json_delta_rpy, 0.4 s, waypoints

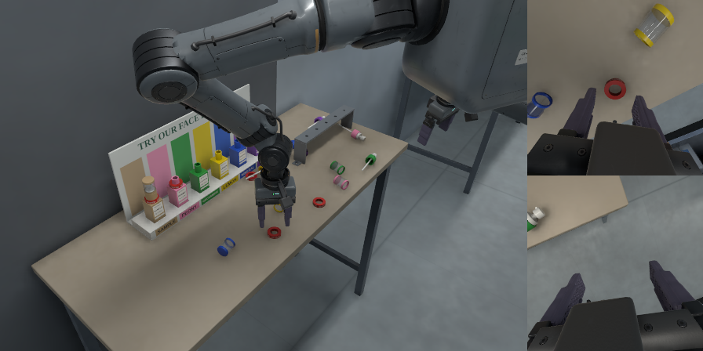R 299 -237 933, 19 -6 -98, 25 -96 11, 94. L 200 337 870, 0 0 -100, -31 -95 0, 54. Base. Camera -517 669 1611, 73 -31 -60, -39 -92 0

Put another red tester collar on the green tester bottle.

{"right": {"position": {"x": 0.0, "y": -0.1, "z": 0.0}}, "left": {"position": {"x": 0.0, "y": 0.5, "z": -20.5}}}
